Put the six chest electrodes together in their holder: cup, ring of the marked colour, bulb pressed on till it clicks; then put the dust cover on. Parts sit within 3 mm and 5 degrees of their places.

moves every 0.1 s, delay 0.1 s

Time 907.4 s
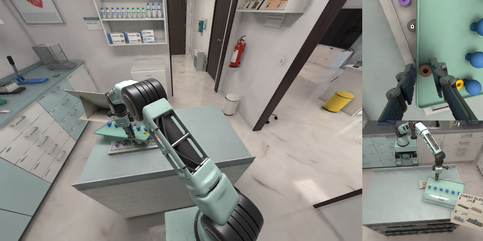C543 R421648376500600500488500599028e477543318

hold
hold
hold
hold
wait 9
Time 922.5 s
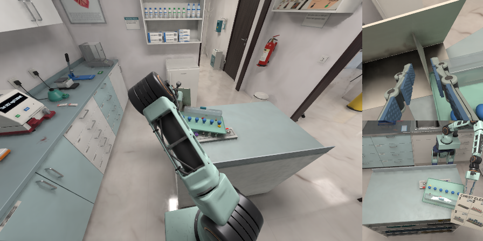C543 R494628452514563576598500482032e482543322

R502517521
R502514517
R502511513
R502509510
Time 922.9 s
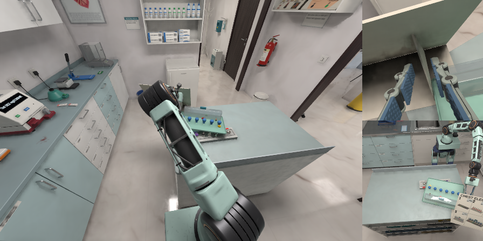C543 R495635461515563576598500481032e484552330

R502509509
R502509510
R502508511
R502508510
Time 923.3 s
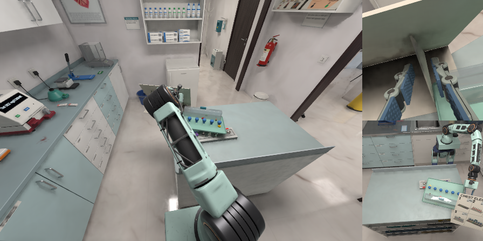C543 R496639465515563576598500481032e486557334

R502507508
R501504505
R500501502
hold
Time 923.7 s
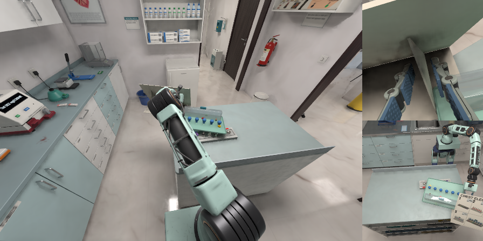C543 R497642469514563576598500481032e487561336

hold
R500502502
R500503504500500500468
R500503504
hold
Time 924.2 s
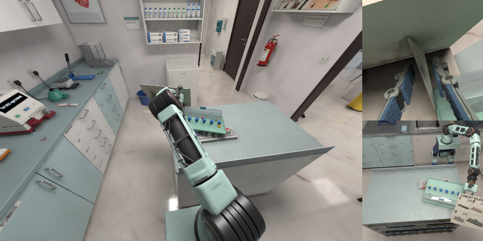C543 R497643470514563576598500482032e487562337

hold
hold
hold
hold
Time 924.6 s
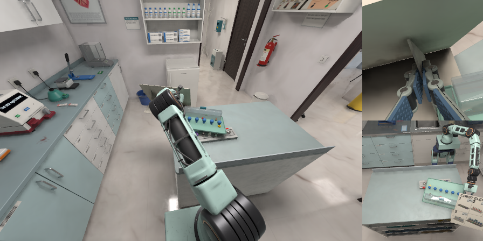C543 R497643470514563576598500481002e488563337

hold
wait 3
R499499500
R497498500
R495498501
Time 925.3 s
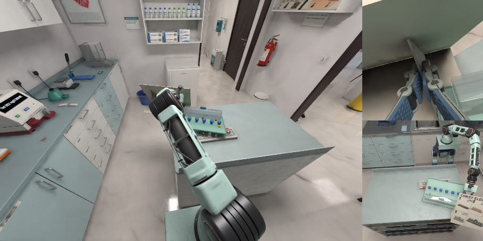C543 R497643470515563576598500481002e488563337

R493497501
R493497502
R492497502
R492497502
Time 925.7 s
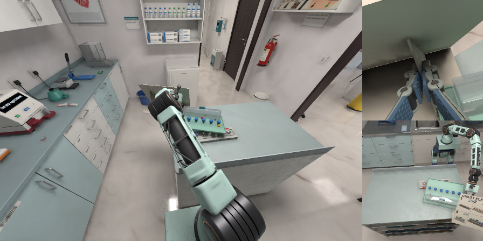C543 R494643471515564576598500481002e487564337

R493497501
R495497501
hold
hold
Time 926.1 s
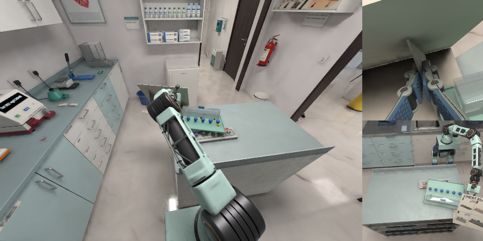C543 R492643471515564576598500481002e486565337

hold
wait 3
R501497499501499500500
R502498499
R506498499501498500500
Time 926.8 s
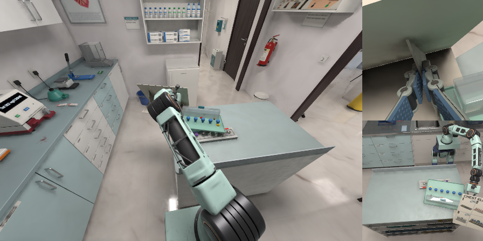C543 R492643471514563576598500482002e486565337

R508498499501497500500
R510498499501496500500
R511499498500496500500
R511499499500496500500
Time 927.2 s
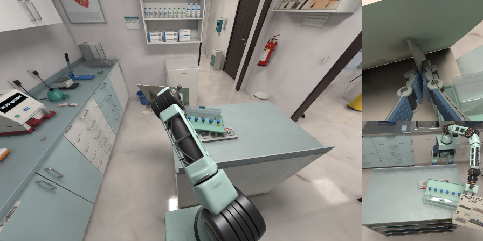C543 R495643471511563577599500486002e490561338

R511499499501495499500
R511499498501495499500
R511499498500496499500
R510500499500496500500
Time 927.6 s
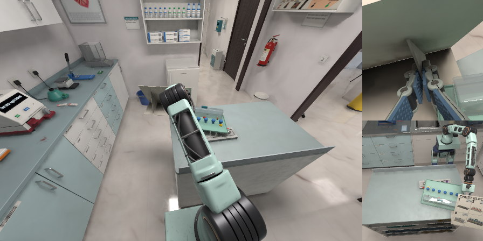C543 R499643471506562578600500493002e497557340

R510499499501496499500
R509499498501497499500
R506499498501498499500
hold
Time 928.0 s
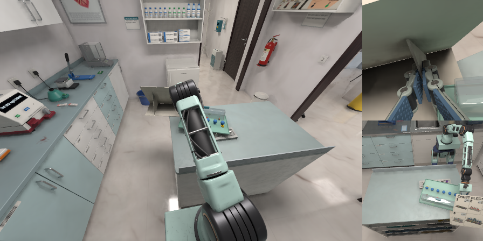C543 R503643471502562578600501497002e504554341

hold
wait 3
R501500499
R503500499500498499500
R506500499500496499500
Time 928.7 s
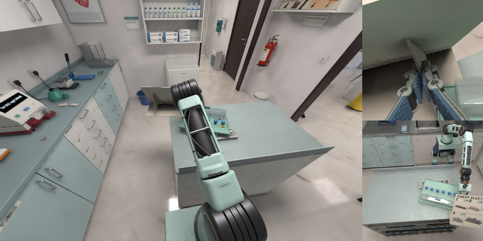C543 R503643471501562579600501498002e505554341

R510500498501496499500
R511500498501496499500
R511500499501495499500
R511500499501495499500
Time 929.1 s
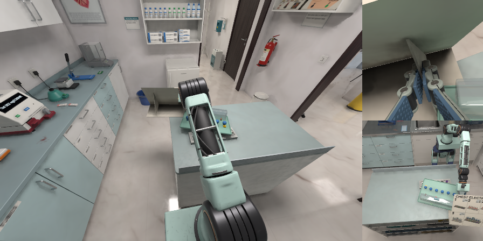C543 R506643470498562578600501502002e512552342

R512500499501495499500
R511500499501495499500
R511500499501495499500
R511500499501495499500
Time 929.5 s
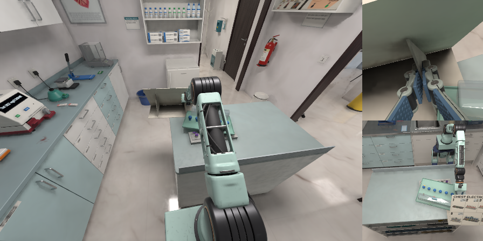C543 R510643470493562578600501509002e522551343

R510500499501495499500
R508500499
R505500499501498500500
hold
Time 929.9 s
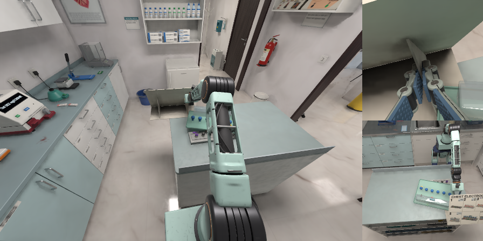C543 R514643470489562577599500514002e531551343

hold
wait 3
R501500500501499499524
hold
hold
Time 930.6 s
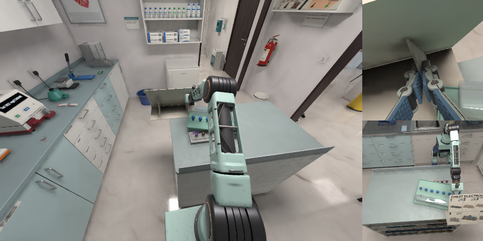C543 R514643470488562577599501515004e533551344

hold
hold
hold
R501497496
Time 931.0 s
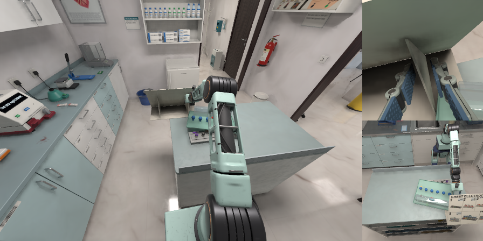C543 R514643470488562578599500515030e533551344

R502492489
R503485482
R503482478
R503479473
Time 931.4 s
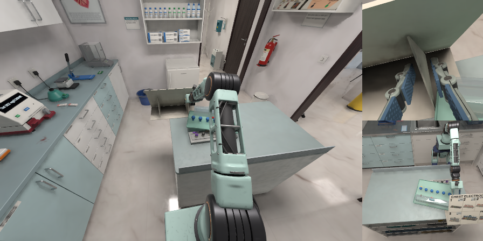C543 R515639466488561578599500515030e533545341

R503476465
R499479461497498497500
R492490461493494493500
R487500466490491490500
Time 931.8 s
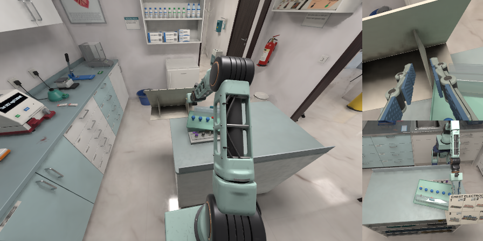C543 R516630451488562577599498516030e533531330

R487504472489490489500
R487505476488489488500
R487506476488488488500
R487506476488488490500
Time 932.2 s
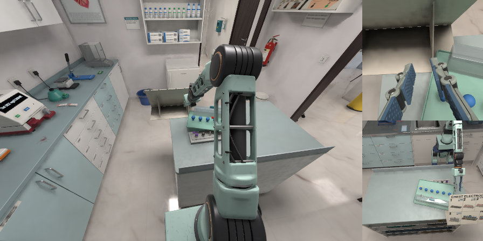C543 R511631438489575565594486532030e531525324

R488506476488488491500
R488506477488487491500
R487507477489486491500
R487507477488486492500
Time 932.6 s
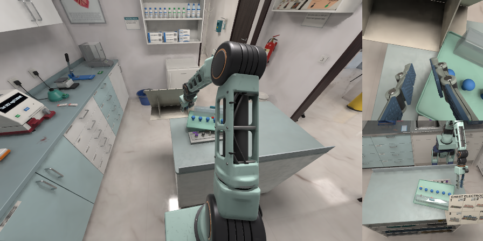C543 R506633428491586550584480551030e532524323

R488506476488486493500
R488506477488486494500
R487506477488486495500
R487507476488486495500
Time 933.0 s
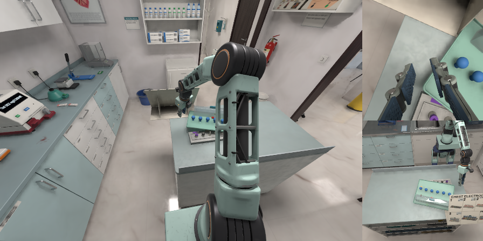C543 R500636417492594532568481571030e533525325

R488507476488485495500
R487506477488485496500
R487506477488485498500
R488506476488485498500
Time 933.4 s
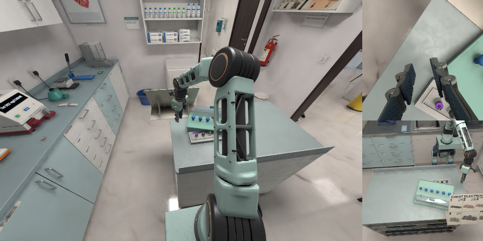C543 R495639407494599513550491586030e533529328

R488506476488485498500
R487506476488485499500
R486506475488485500500
R487506475490488501500
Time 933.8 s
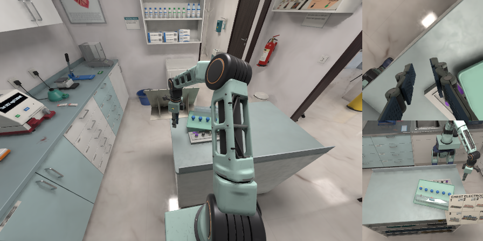C543 R490641396496600495528506596030e532533332

R487506476492492501500
R491504482496496500500
R495502491499498500500
R499501498
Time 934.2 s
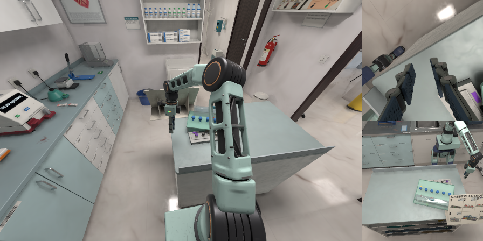C543 R484644387497598483515517597030e530535334

hold
hold
hold
hold
B500498500
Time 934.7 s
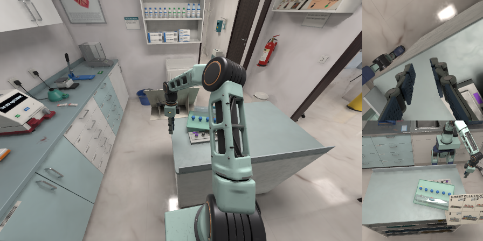C543 R484644386497598483515517597030e530535334

B500495500
B500492500
B500488500
B500485500
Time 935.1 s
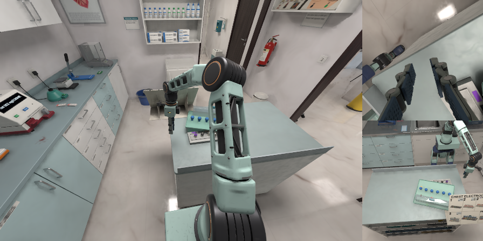C543 R484644386497598483515517597030e530535334

B500481500
B500478500
B499476500
B499473500
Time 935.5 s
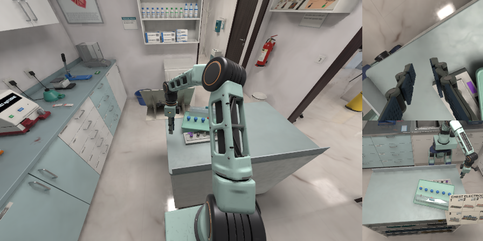C543 R484644386497599483515517597030e529535333

B500471500
B500468499
B500466499
B499465500
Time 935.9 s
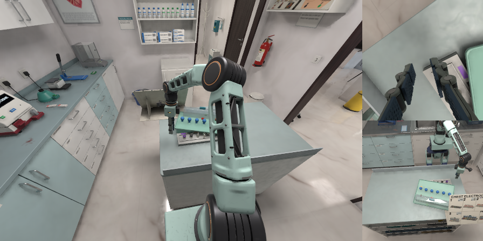C543 R484644386497598483515517597030e528535333

B499464500
B499462500
B500461500
B500461500
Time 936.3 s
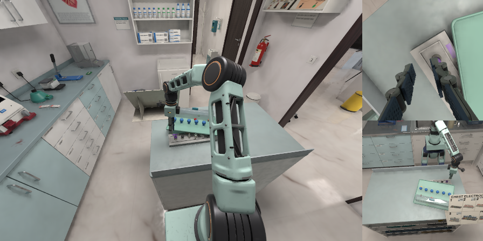C543 R484644386497598483515517597030e528535333

B500461500
B499461500
B499461500
B500462499
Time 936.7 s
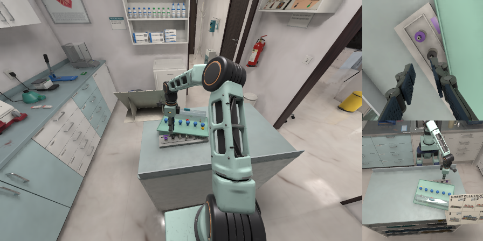C543 R484644386497598483515517597030e528535333

B500464499
B500465500
B499467500
B499469500
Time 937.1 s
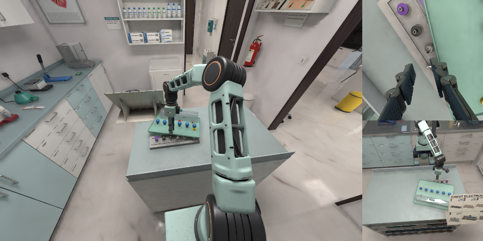C543 R484644386497598483515517597030e528535333

B500471500
B500473500
B500476500
B500480500
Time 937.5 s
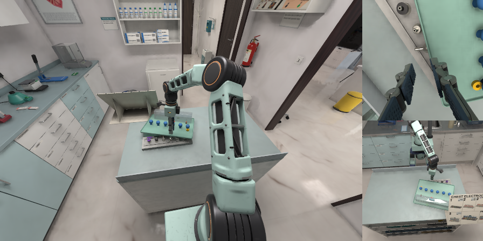C543 R484644386497598483515517597030e529535333

B500483500
B499485500
B499488500
B500492500
